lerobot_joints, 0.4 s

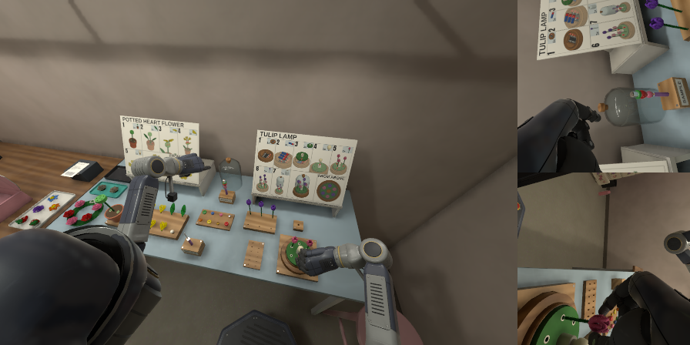R joints 37 5 -37 93 57 -100 -145, 372 -50 918, 43 51 -75, -76 64 -1, 13, tips 15 27 124, 16 66 126, 7 45 63, -10 43 56, -22 42 51. L joints 78 37 -52 95 51 -67 -77, 521 449 1055, 46 44 -77, -69 72 0, 72, tips 15 12 123, 16 -105 124, 6 -44 75, -10 -40 66, -22 -39 60. Torso joints 708. Base. Camera 110 27 1572, 67 22 -71, 32 -95 0
{"right_j1.pos": 37.1, "right_j2.pos": 4.5, "right_j3.pos": -37.4, "right_j4.pos": 93.1, "right_j5.pos": 56.5, "right_j6.pos": -100.0, "right_j7.pos": -145.5, "right_grip.pos": 13, "right_thumb_x.pos": 15.2, "right_thumb_y.pos": 27.4, "right_thumb_z.pos": 124.5, "right_index_x.pos": 15.6, "right_index_y.pos": 65.8, "right_index_z.pos": 125.7, "right_middle_x.pos": 6.8, "right_middle_y.pos": 44.9, "right_middle_z.pos": 62.8, "right_ring_x.pos": -10.4, "right_ring_y.pos": 42.7, "right_ring_z.pos": 55.7, "right_little_x.pos": -22.0, "right_little_y.pos": 41.8, "right_little_z.pos": 50.7, "left_j1.pos": 78.1, "left_j2.pos": 36.6, "left_j3.pos": -52.1, "left_j4.pos": 94.8, "left_j5.pos": 51.4, "left_j6.pos": -67.3, "left_j7.pos": -76.8, "left_grip.pos": 75, "left_thumb_x.pos": 15.1, "left_thumb_y.pos": 12.3, "left_thumb_z.pos": 123.0, "left_index_x.pos": 15.6, "left_index_y.pos": -105.5, "left_index_z.pos": 123.8, "left_middle_x.pos": 5.9, "left_middle_y.pos": -43.9, "left_middle_z.pos": 74.7, "left_ring_x.pos": -10.1, "left_ring_y.pos": -39.8, "left_ring_z.pos": 66.3, "left_little_x.pos": -21.5, "left_little_y.pos": -39.0, "left_little_z.pos": 59.6, "t1.pos": 708.4, "forward.pos": 0.0, "left.pos": 0.0, "turn_left.pos": 0.0}

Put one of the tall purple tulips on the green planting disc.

{"right_j1.pos": 34.6, "right_j2.pos": 7.8, "right_j3.pos": -37.8, "right_j4.pos": 97.3, "right_j5.pos": 59.2, "right_j6.pos": -100.1, "right_j7.pos": -137.0, "right_grip.pos": 21, "right_thumb_x.pos": 15.2, "right_thumb_y.pos": 22.4, "right_thumb_z.pos": 124.5, "right_index_x.pos": 15.6, "right_index_y.pos": 70.8, "right_index_z.pos": 125.7, "right_middle_x.pos": 6.8, "right_middle_y.pos": 43.9, "right_middle_z.pos": 68.8, "right_ring_x.pos": -10.4, "right_ring_y.pos": 40.4, "right_ring_z.pos": 63.3, "right_little_x.pos": -21.0, "right_little_y.pos": 39.3, "right_little_z.pos": 57.3, "left_j1.pos": 78.0, "left_j2.pos": 36.6, "left_j3.pos": -52.1, "left_j4.pos": 94.7, "left_j5.pos": 51.4, "left_j6.pos": -67.2, "left_j7.pos": -76.8, "left_grip.pos": 75, "left_thumb_x.pos": 15.0, "left_thumb_y.pos": 11.9, "left_thumb_z.pos": 123.1, "left_index_x.pos": 15.8, "left_index_y.pos": -105.6, "left_index_z.pos": 124.2, "left_middle_x.pos": 5.9, "left_middle_y.pos": -43.9, "left_middle_z.pos": 74.6, "left_ring_x.pos": -10.2, "left_ring_y.pos": -39.9, "left_ring_z.pos": 66.3, "left_little_x.pos": -21.0, "left_little_y.pos": -39.3, "left_little_z.pos": 59.2, "t1.pos": 708.4, "forward.pos": -0.1, "left.pos": -0.1, "turn_left.pos": 0.0}
